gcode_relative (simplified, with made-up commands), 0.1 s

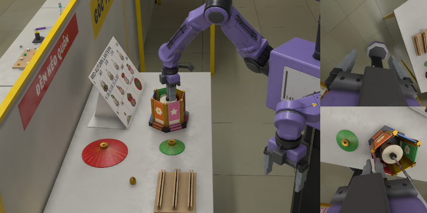R 255 -556 169, 1 0 -100, -39 -92 0, 15. L 527 181 327, 0 0 -100, 0 -100 0, 94. Base. Camera 1454 718 1239, -56 -63 -54, -73 69 -5

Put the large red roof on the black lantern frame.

T1 G91 G1 X24.2 Y-7.1 Z-1.4 A-0.7 B-2.3 C2.3 S32.8
